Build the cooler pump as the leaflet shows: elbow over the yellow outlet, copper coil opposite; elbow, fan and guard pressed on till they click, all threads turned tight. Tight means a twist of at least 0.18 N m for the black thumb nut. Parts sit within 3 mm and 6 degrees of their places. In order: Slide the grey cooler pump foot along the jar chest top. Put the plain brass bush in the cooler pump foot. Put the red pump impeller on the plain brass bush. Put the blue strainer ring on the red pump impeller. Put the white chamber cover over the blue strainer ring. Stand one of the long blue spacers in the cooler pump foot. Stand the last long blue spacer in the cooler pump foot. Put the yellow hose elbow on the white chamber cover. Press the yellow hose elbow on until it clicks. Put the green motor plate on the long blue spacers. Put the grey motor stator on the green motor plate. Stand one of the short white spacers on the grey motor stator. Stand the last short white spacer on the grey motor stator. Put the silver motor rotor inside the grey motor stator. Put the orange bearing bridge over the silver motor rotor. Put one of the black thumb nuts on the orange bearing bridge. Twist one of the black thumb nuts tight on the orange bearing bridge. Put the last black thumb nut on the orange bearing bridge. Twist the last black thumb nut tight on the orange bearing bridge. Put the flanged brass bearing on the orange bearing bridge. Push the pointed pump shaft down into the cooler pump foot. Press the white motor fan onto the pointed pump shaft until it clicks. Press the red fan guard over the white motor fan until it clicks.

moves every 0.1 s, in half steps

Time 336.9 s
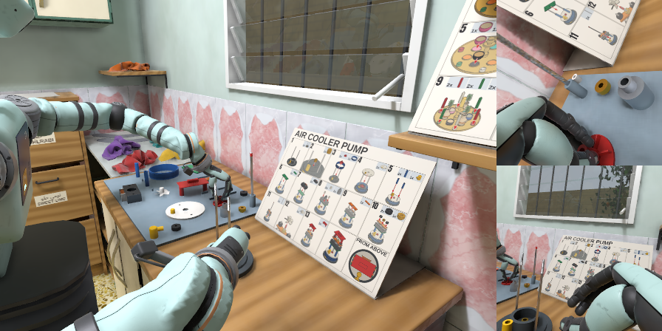C518 R489575364477566572571461559012t513527604i518552606m504552605e422566280 L480607491499600505401500487007t513473604i518456605m503451606e392545519

Li500503498
Lt500493498m500505498
L497492500t500493498i500503499
L499470493e504478499
L499446482t500493498
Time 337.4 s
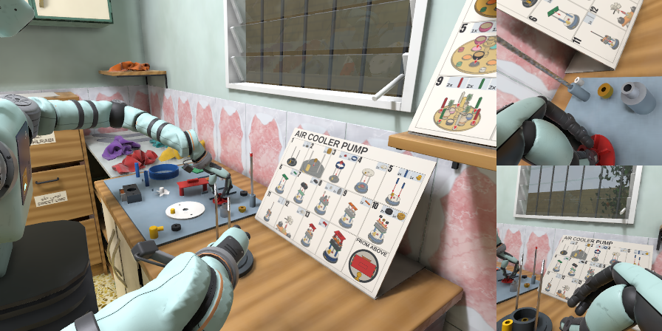C518 R489575364477566572571461559012t513527604i518552606m504552605e422566280 L480603490499600505401500487005t513472604i518457604m503451605e393543519

L501432455500498500500m501506498
L504430429500496500500t499492498
L507432415
L507434412500498500500t499491497i500503499m501506497
L505434414500496500500
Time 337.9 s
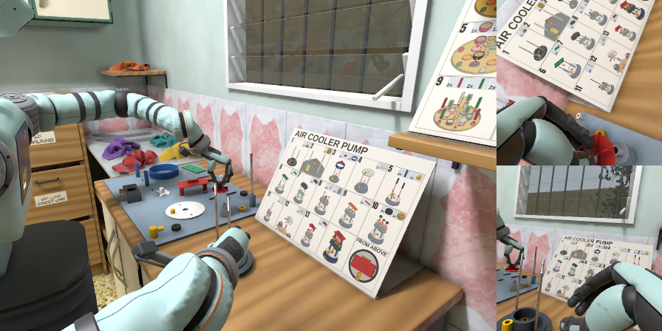C518 R489575364477566572571461559012t513527604i518552606m504552605e422566280 L482586470499600505401500484005t513472604i518458604m504451606e401533514

L505434414t499490497m500507497
L505434414500498500500
L505434414500498500500
L505434414499496501500
L505434414m501508496
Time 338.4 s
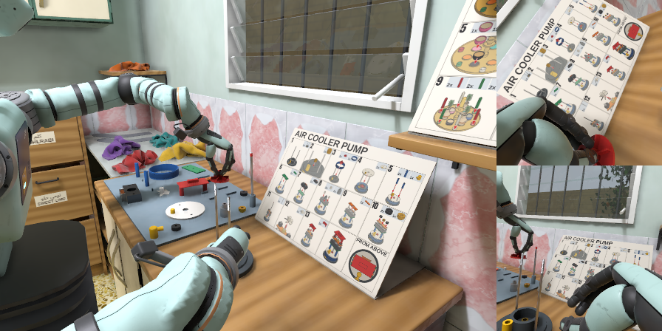C518 R489575364477566572571461559012t513527604i518552606m504552605e422566280 L484568446498600505402499481004t513471604i518458604m503451606e413521499

L504434415500498500500
L504434415501496499500
L504436412
L502442414499498499500
L502468422499496499500
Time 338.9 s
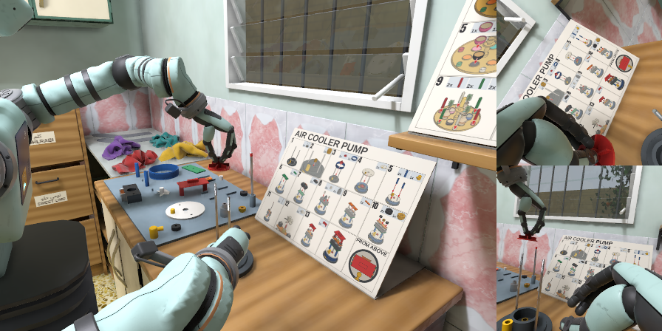C518 R489575364477566572571461559012t513527604i518552606m504552605e422566280 L486552421498600505402500478004t513471604i518458604m503451606e421508479

L502498434
L502528456
L500550477
L499562493
L496564499
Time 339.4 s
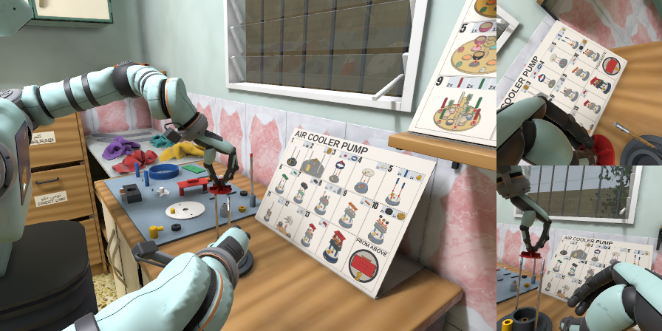C518 R489575364477566572571461559012t513527604i518552606m504552605e423566280 L487564413499600505403500477004t513471604i518458604m503451606e425512469

L496564501
L496564501
L497564500
L497562500t499491497i499501499m501509495
L496562501
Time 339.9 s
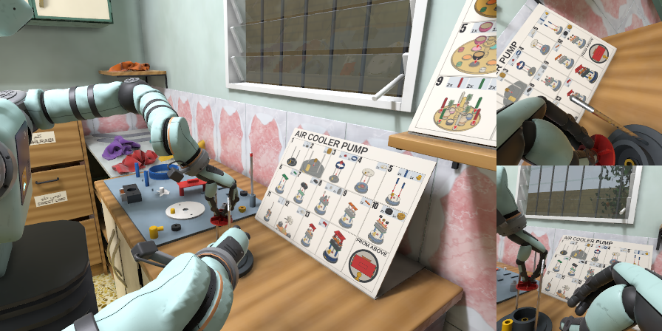C518 R489575364477566572571461559012t513527604i518552606m504552605e422566280 L486583412499600505403500477004t513471604i517458604m504451605e427523469

L496562501
L499558501
L496552501i500501500m500508496
L496530501
hold
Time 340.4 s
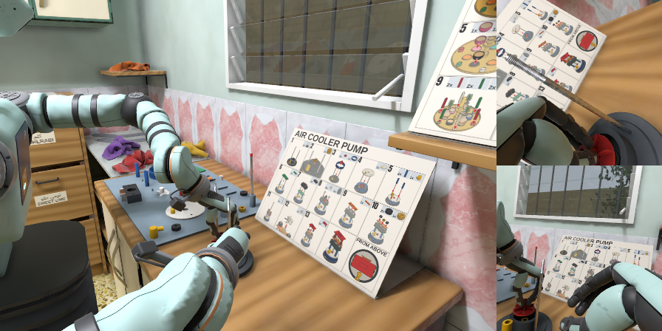C518 R489575364477566572571461559012t513527604i518552606m504552605e422566280 L486596413499600505403500477005t513472604i517458604m504451605e427532468

hold
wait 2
L501500501
L503504503
L501506501
L497508500
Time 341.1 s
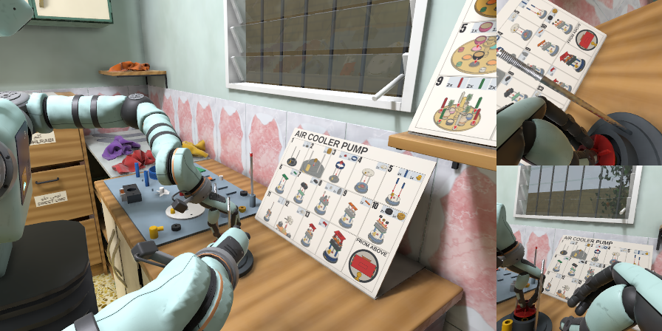C518 R489575364477566572571461559012t513527604i518552606m504552605e423566280 L487597413499600505403500477005t513472604i517458604m504451605e427533468

L496506501
L497504500
L499500496
L499498493
L500498492
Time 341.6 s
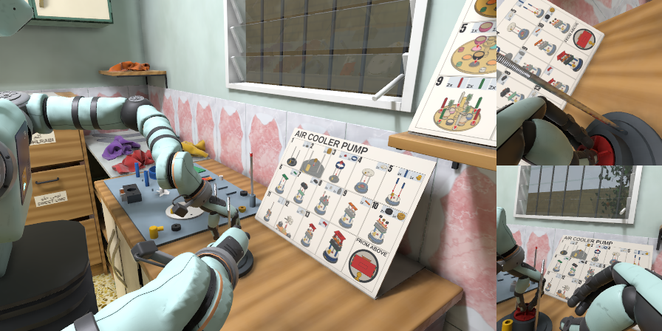C518 R489575364477566572571461559012t513527604i518552606m504552605e422566280 L487599412499600505403500477005t513472604i517458604m504451605e428535467

L500500492
L497504494e503500489
L496508499
L496508504
L496504507
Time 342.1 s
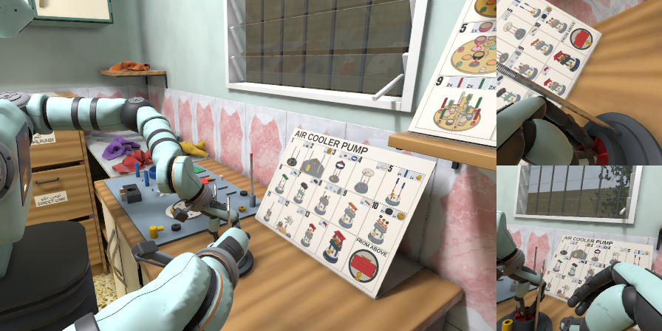C518 R489575364477566572571461559012t513527604i518552606m504552605e423566280 L488601411499600505403500477005t513472604i517458604m504451605e428535466

L496502507
L496500507
hold
hold
hold
L497496500t499495499i500501500m500505498
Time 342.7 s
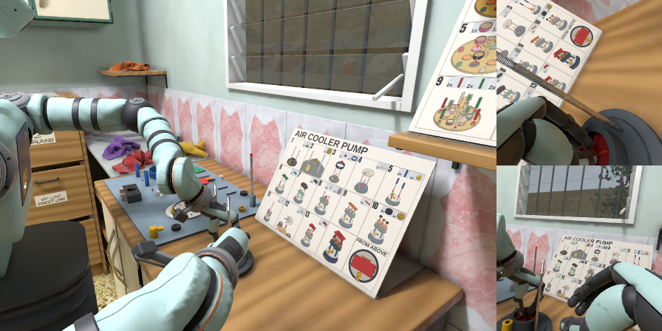C518 R489575364477566572571461559012t513527604i518552606m504552605e423566280 L487602412499600505403500477005t513472604i517458604m504451605e428535467

Lt500501500i500501500m500501500
Li500499500m500499500
Lt500501500i500498500m500498500
Lt500501500i500496500m500498500
Lt500502499i500496500m500497499
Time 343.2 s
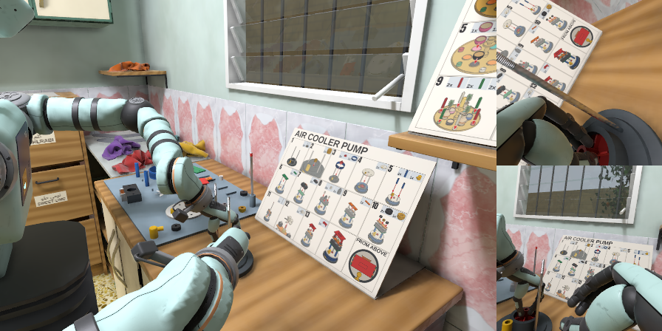C518 R489575364477566572571461559012t513527604i518552606m504552605e423566280 L487602412499600505403500477009t513474604i517456604m504449606e428535467

Lt500507500i500487501m500493500
Lt500505500m500494500
hold
Li500496500
hold
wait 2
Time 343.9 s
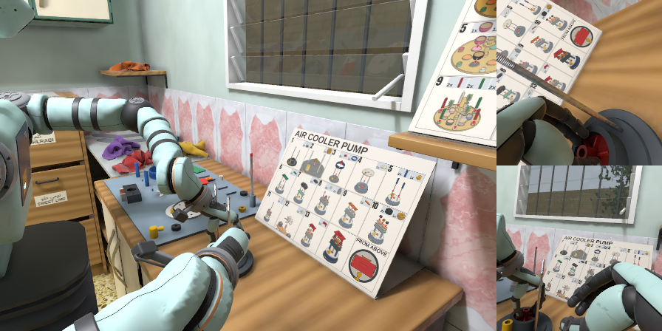C518 R489575364477566572571461559012t513527604i518552606m504552605e423566280 L487602412499600505403500477024t513479604i517443605m504442605e428535467

hold
L497468500
L497438500
L497416503
L496400501
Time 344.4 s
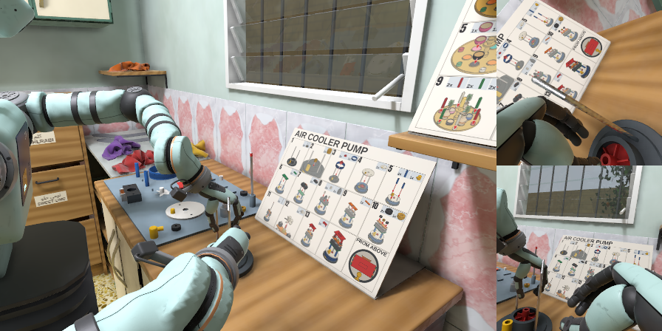C518 R489575364477566572571461559012t513527604i518552606m504552605e423566280 L487588412499600505403500477024t513479604i517443605m504442605e427529468

L497392503
L494394506
L486402522
L477414542501496501500t500498500i500502500m500502500
L468446559503486497500t500496500i500501500
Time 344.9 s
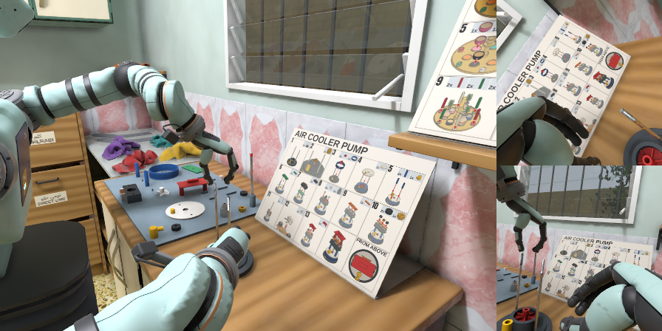C518 R489575364477566572571461559012t513527604i518552606m504552605e423566280 L484562418499600505403501475023t513479604i517444605m504443605e424512474

L460478570504474496500t500498500
L454502582504470496500t500497500i500501500
L452516589506472497500t500500501
L451520593506474497500t500501500
L448520593504476496500t500501500
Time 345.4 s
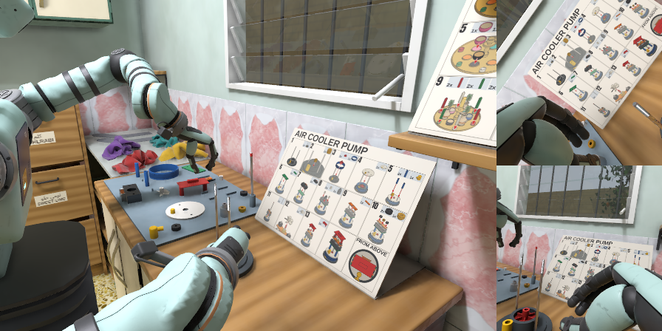C518 R489575364477566572571461559012t513527604i518552606m504552605e423566280 L472565441503600509413507452020t513477605i517445605m504444605e415504488

L448522593503476497500
L449522594504474499500
L449522594506474497500
L449522591506474497500
L449522591506474497500
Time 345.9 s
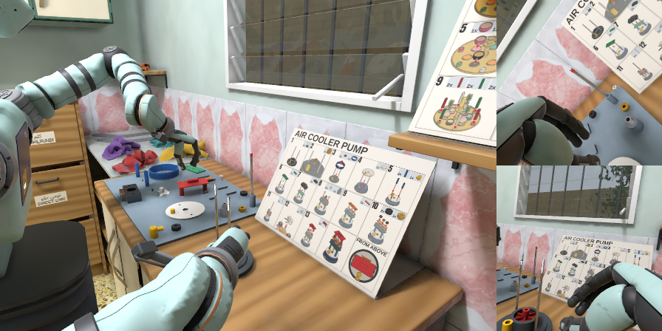C518 R489575364477566572571461559012t513527604i518552606m504552605e423566280 L459571467504599513426512433020t513477604i517445605m504444605e403502503

L451522593504474496500
L448522593504474496500
L448522593506474497500
L448524593504474499500
L449524594504474496500
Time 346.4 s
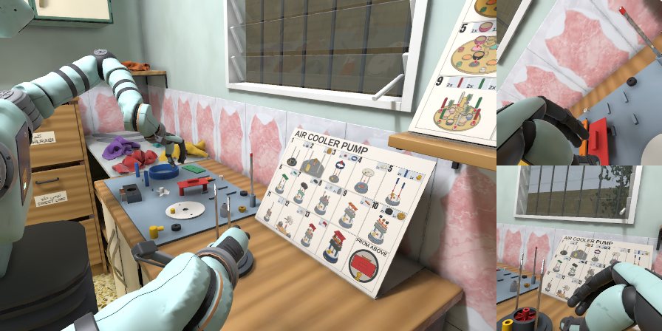C518 R489575364477566572571461559012t513527604i518552606m504552605e423566280 L446577492504598518445517418020t513477604i517445605m504444605e389504515

L451522593504474496500
L449522591506476497500
L449520591504476496500
L449520591504474496500
L449520591504474496500
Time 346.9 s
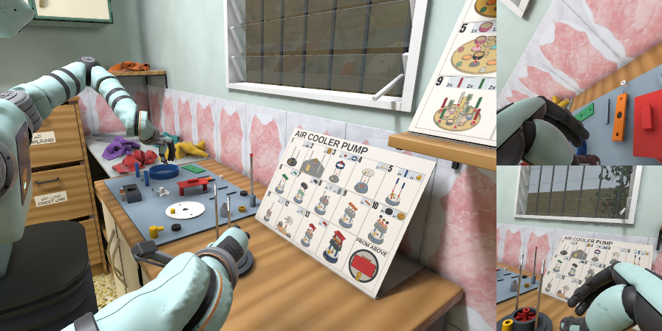C518 R489575364477566572571461559012t513527604i518552606m504552605e423566280 L433583518503598522467522408020t513477604i517445605m504444605e372509524

L451520590504476496500
L451520590506476497500
L451520590507476496500
L451520590506476494500
L452522583504476496500
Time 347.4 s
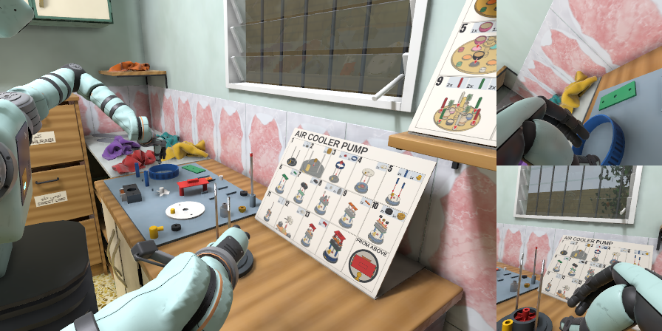C518 R489575364477566572571461559012t513527604i518552606m504552605e423566280 L419590543501596526489526404020t513477604i517445605m504444605e357514528

L465528559503482497500
L480530534503492497500
R499498499 L491518514501498499500
hold
hold
hold
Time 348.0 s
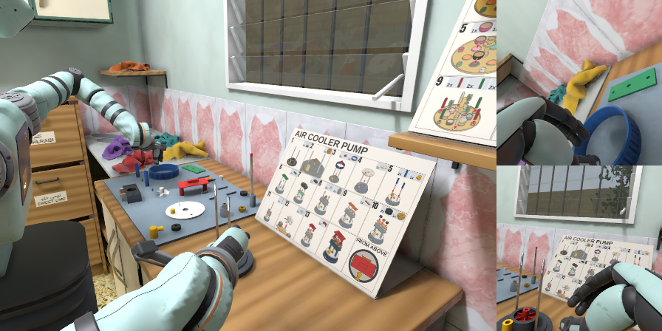C518 R489575364477566572571461559012t513527604i518552606m504552605e423566280 L416595550501596527496527404020t513477604i517445605m504444605e354517529

hold
hold
L499512499
L499526499
L499534499
L499534499
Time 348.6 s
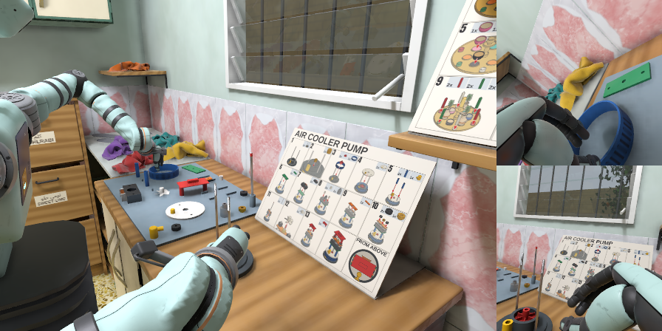C518 R489575364477566572571461559012t513527604i518552606m504552605e423566280 L416600549501596528495528404020t513477604i517445605m504444605e357519530

L497532500e523512500
L497528500
L497516500
hold
hold
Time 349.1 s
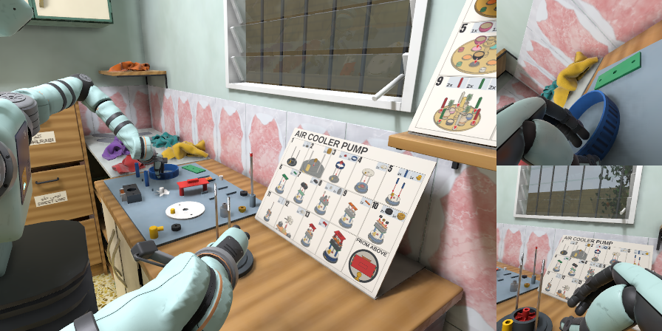C518 R489575364477566572571461559012t513527604i518552606m504552605e422566280 L416607550501596528496528404020t513477604i517445605m504444605e360522530

Lt500497500i500502500m500503500
Lt500495500i500504500m500505500
Lt500495500m500505500
Lt500495500i500504500m500505500
Lt500496500i500504500m500505500
Lt500496500i500504500m500505500
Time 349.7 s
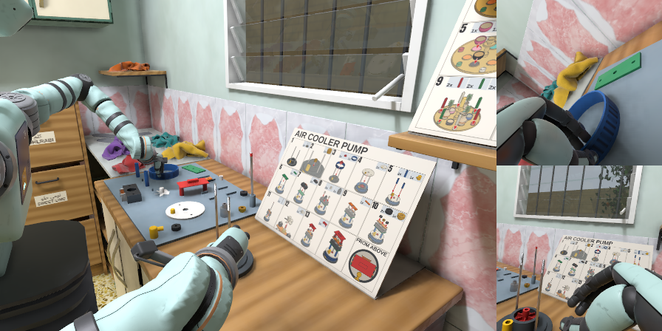C518 R489575364477566572571461559012t513527604i518552606m504552605e422566280 L416607550501596527496527404008t513471605i517450605m504451606e360522530

Lt500495500i500504500m500506500
Lt500495500i500505500m500506500
Lt500495500i500505500
Lt500499500m500502499
Lt501485494i500508496m500506496
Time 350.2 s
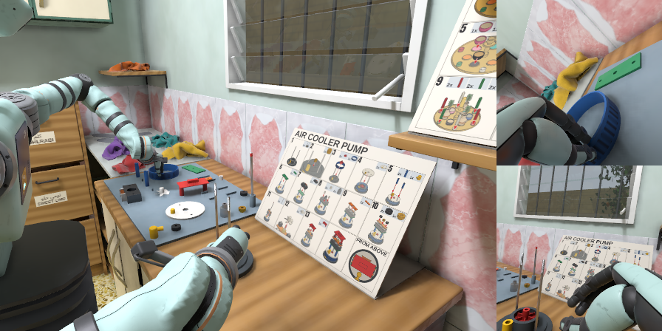C518 R489575364477566572571461559012t513527604i518552606m504552605e422566280 L416607550501596528496528404000t513467605i517455606m503456607e360522530

Lt503472485i499516491m501510493
Lt505464477i498522487m501514492
L499494499i498522487
L500470497t505467479m500515492
L503446492i498523486m500515491
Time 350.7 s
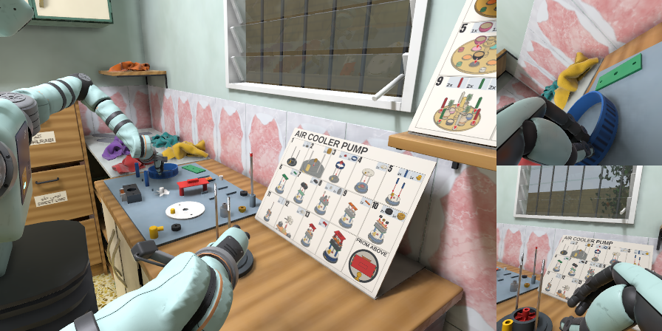C518 R489575364477566572571461559012t513527604i518552606m504552605e422566280 L416604549501596527496527404000t513464604i518455605m504456606e359521530

L512436475500504500500
L520436458500512500500
L529450447500524500500
L535464435500532500500
L542468426500534500500e523486495
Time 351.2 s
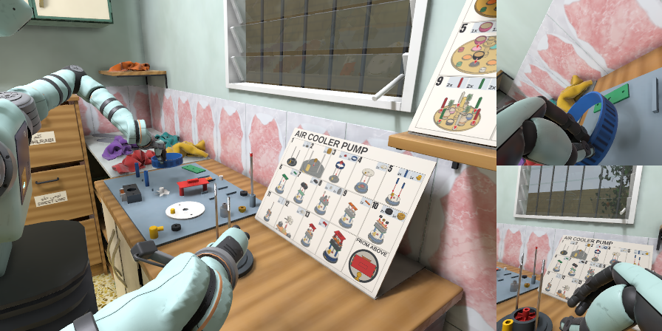C518 R489575364477566572571461559012t513527604i518552606m504552605e423566280 L423590537506596527480527406000t514464604i518456605m504457606e357515529

L545468420500534500500e534484492
L546468416500536500500e538488491
L546468413500536500500e537484492
L545468414499536499500
L545468414499536499500
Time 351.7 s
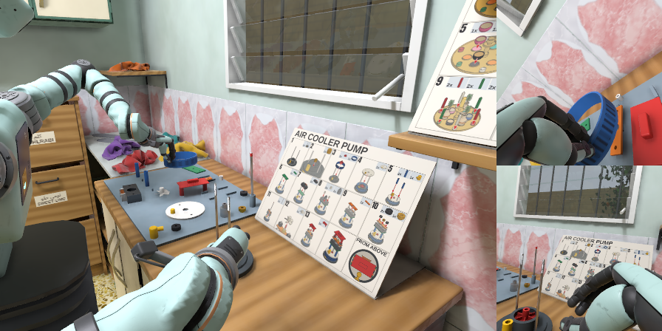C518 R489575364477566572571461559012t513527604i518552606m504552605e423566280 L435583516513596524452528417000t514464604i518456605m504457606e367511526

L543466416499536499500
L541468413500536500500
L539466411500536500500e547478476
L539466411499536499500
L536468411499536499500
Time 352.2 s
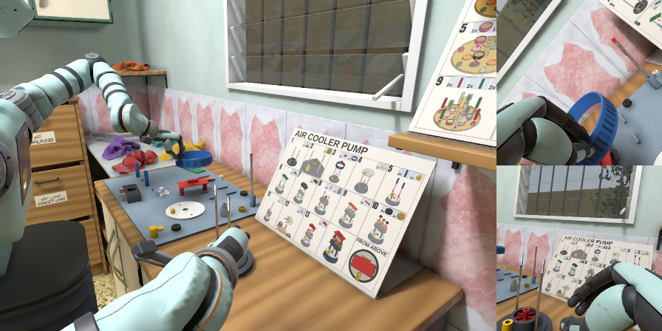C518 R489575364477566572571461559012t513527604i518552606m504552605e423566280 L449573489521596518425528440000t514464604i518456605m504457606e380506521

L535466410497536500500
L532466410497536500500
L531466411499536499500
L529466410499536499500e537482469
L528466408499536499500
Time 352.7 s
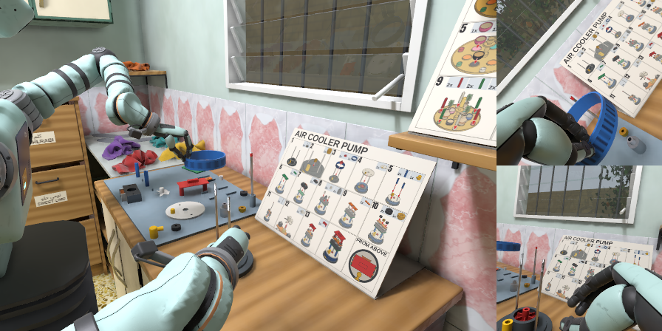C518 R489575364477566572571461559012t513527604i518552606m504552605e423566280 L458565464525596510409527469000t514464604i518456605m504457606e391502513

L528466408499536499500t504468480
L526466407499538499500
L525466408499538499500
L524466410499536499500
L522470414497536500500
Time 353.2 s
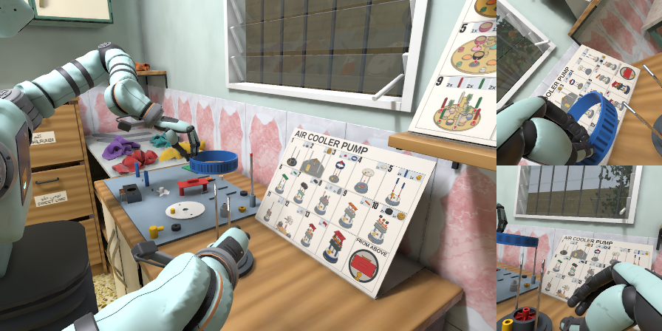C518 R489575364477566572571461559012t513527604i518552606m504552605e423566280 L465557440527596502404527498000t514464604i518456605m504457606e401499503

L521478421497536500500
L516490437499534499500e526514480
L513504451497528497500e523518486
L510526462497516497500
L507544470499506499500
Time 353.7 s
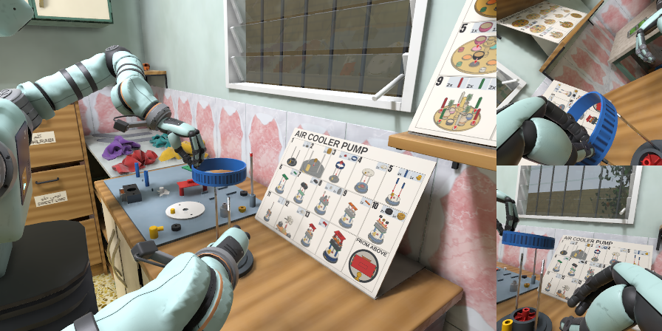C518 R489575364477566572571461559012t513527604i518552606m504552605e422566280 L471557420527596493408527527000t514464604i518456605m504457606e409503496

L506554480
L502558490
L497560497
L496562501
L496562501
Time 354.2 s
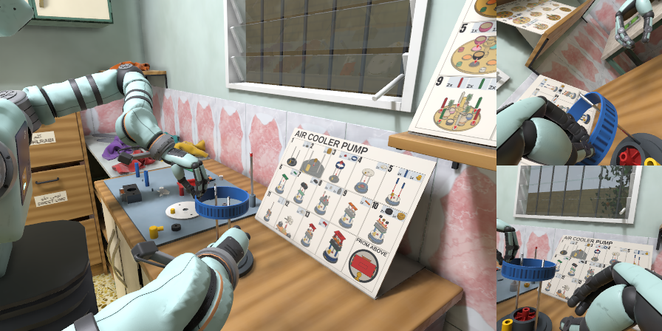C518 R489575364477566572571461559012t513527604i518552606m504552605e422566280 L472574417526596493408527527000t514464604i518456605m504457606e415516495

L497560500e513548496
L499560501
L499560501
L496558501
L496548501
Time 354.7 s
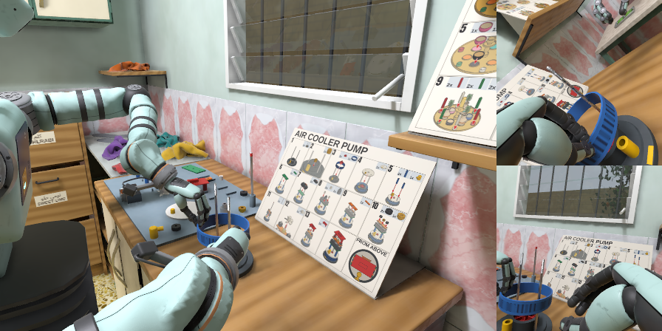C518 R489575364477566572571461559012t513527604i518552606m504552605e422566280 L472592417526596493408527527000t514464604i518456605m504457606e418531494

L496526501
L496506501
L497498500
hold
hold
